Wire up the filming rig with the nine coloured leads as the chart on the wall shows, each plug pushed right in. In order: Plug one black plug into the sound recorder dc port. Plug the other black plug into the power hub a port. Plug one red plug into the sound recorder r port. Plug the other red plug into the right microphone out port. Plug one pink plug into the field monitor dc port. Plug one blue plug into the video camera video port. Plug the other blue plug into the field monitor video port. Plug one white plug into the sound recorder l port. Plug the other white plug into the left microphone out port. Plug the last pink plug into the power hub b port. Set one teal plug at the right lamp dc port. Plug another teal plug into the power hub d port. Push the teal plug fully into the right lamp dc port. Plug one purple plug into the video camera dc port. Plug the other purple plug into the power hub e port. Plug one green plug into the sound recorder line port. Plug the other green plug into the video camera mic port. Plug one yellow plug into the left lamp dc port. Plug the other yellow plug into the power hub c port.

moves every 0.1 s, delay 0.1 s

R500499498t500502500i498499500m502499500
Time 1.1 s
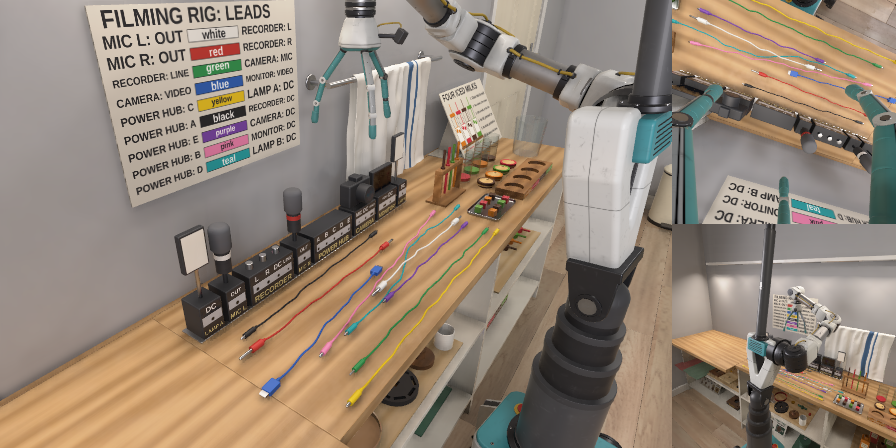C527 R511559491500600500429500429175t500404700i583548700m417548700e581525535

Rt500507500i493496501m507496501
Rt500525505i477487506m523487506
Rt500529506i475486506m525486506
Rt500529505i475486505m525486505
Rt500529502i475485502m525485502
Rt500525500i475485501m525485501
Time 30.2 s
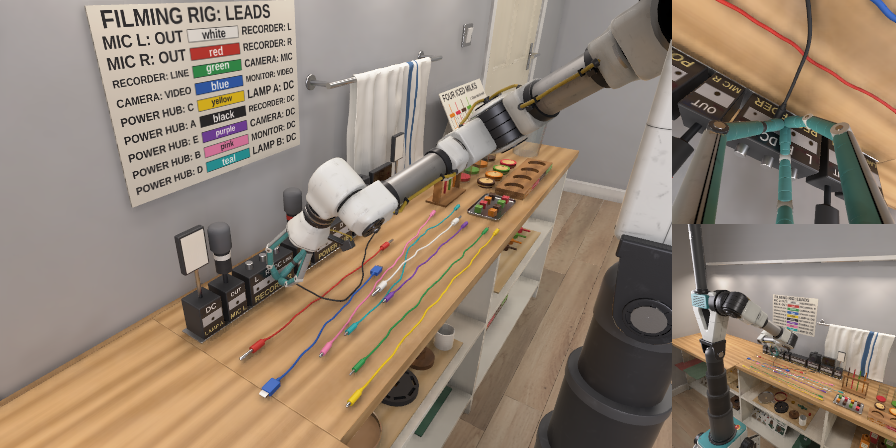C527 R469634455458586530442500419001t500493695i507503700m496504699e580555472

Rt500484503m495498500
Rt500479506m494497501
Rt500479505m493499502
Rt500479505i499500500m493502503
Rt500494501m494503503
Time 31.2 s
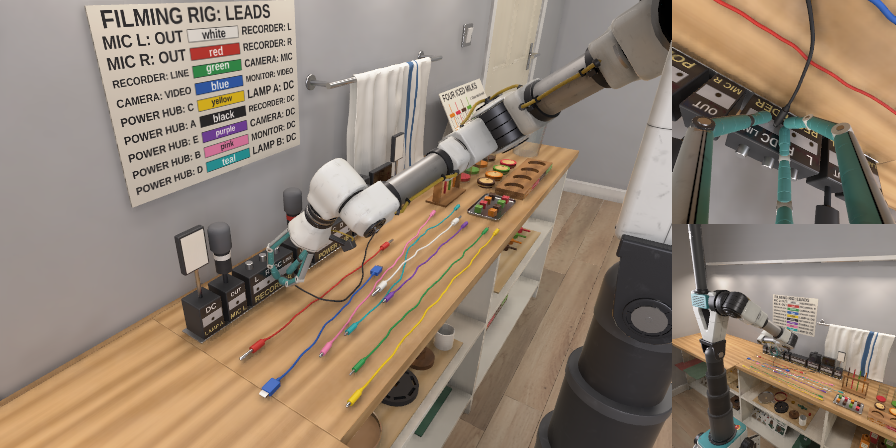C527 R469634456458585530442500419013t500476699i506503700m495505700e581555472

R500500498m496499500
R501500497m496498499
R503500495m496497500
R505500493m497497500
R507500493m500498501
R507502494500499500500t500499500m503501500
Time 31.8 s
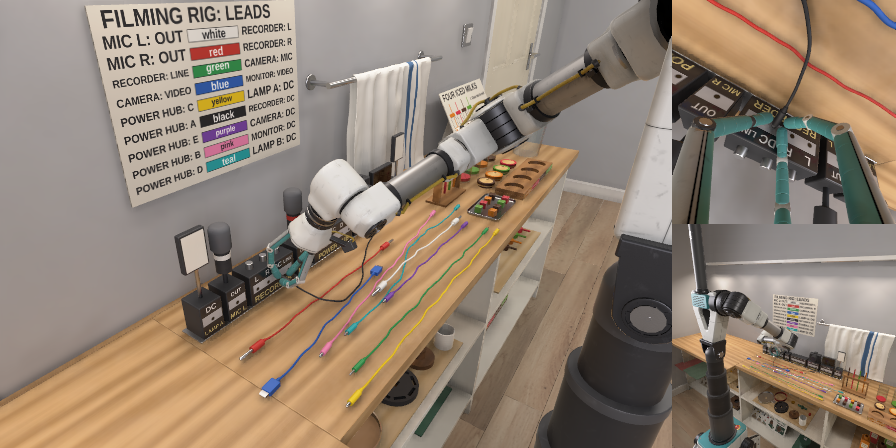C527 R470635455458586530442500419014t500476698i506503700m491501699e581555472

R505503496500498500500t500498501m503502500
R503504498500497500500
Rt500498501m501501500
R501501499
R500500499500499500500
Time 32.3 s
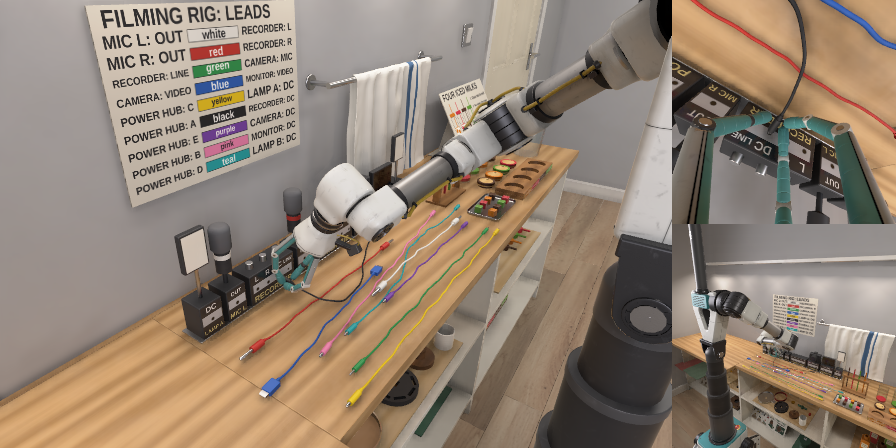C527 R472636453457586529444500417014t500474700i506503700m494503700e583556472

hold
hold
hold
R501498499t500505500i496498500m504498500
R501498500
R502498501t500505500
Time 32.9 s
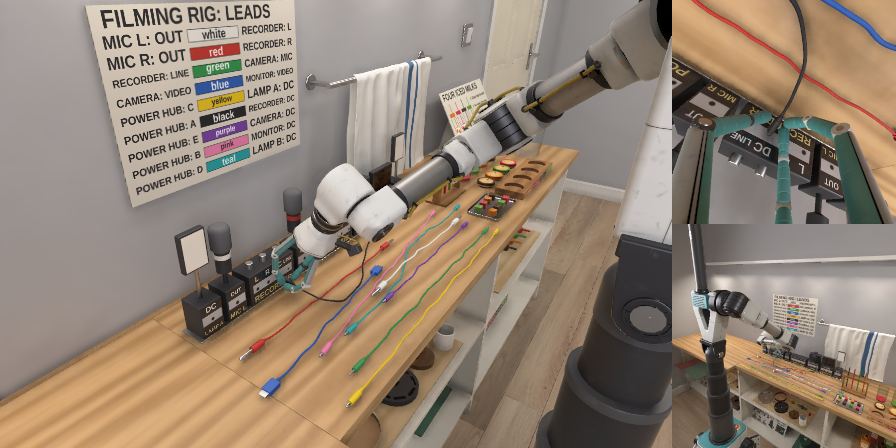C527 R472637453457586528445500417013t500475700i506503700m494503700e583556472

Rt500505500
Rt500505500
R500498500500501500500t500505500
R499497499500502500500t500505498i491495496m510495496
R498496499500503500500t500511496i483490492m517491492
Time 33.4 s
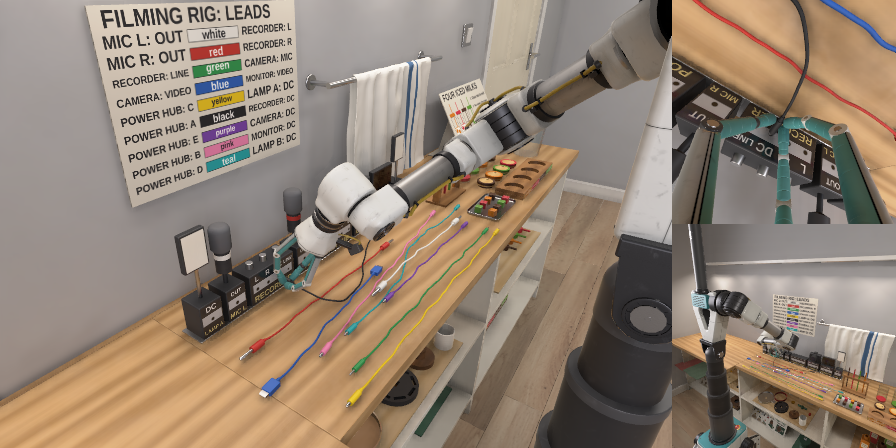C527 R473636454457586528444500417007t500482700i505503701m495503701e584556473

R497496499500503500500t500516494i476487488m523487488
R497496500
R498497500
hold
hold
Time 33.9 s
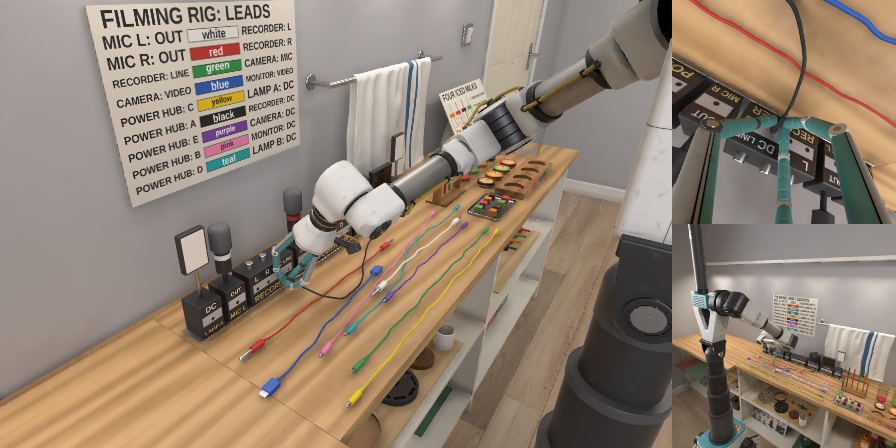C527 R472635454458586530441500419004t500483699i504502700m497502699e582556472

R498498501t500523491i467482481m532482482
R496498501t500530487i459477474m539478475
R494498502t500530487i458477473m539477474
R493497503
R493497504
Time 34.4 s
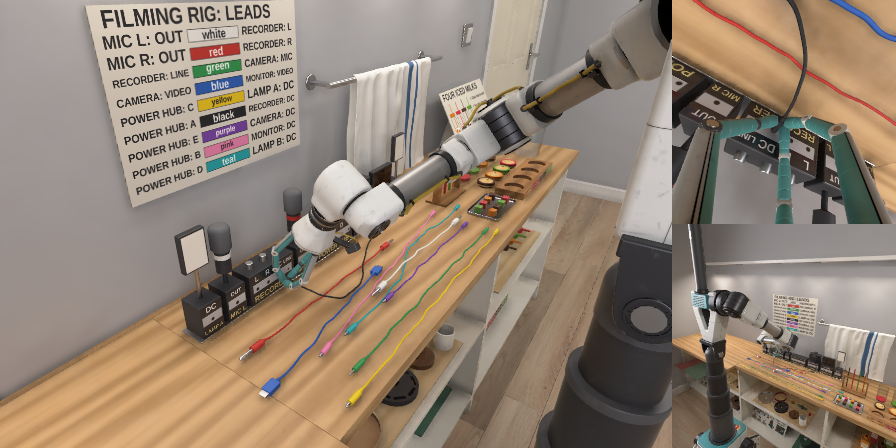C527 R472635454459586530441500419002t500485697i505502700m498502699e582556472

R493497504
R493498503m538477475
hold
hold
hold
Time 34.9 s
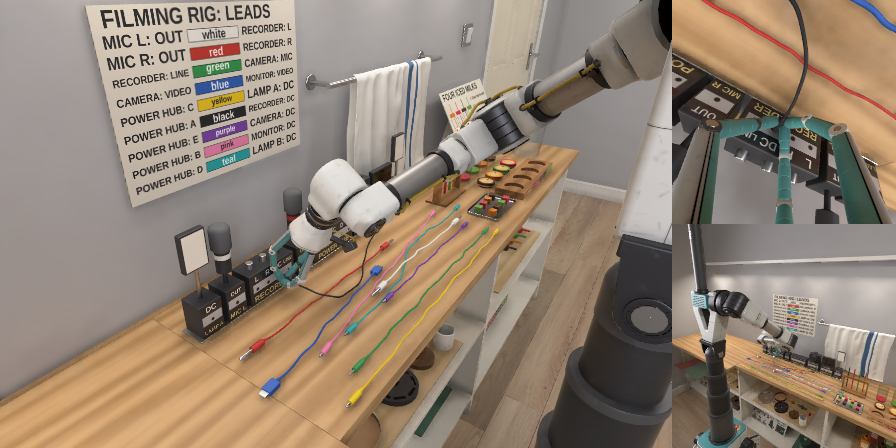C527 R470635455459586530441500419002t500485697i505502700m499502699e581555471

R497498501t500523492i464480479m532481481
R498498500t500518494i469483483m527484485
R499498500t500515496i472485486m523486488
R500498499t500513496i475487487m521487489
R501499499t500512497i477488489m519488491
R501499498t500511497i478489490m518489491
Ri480489490m517490492
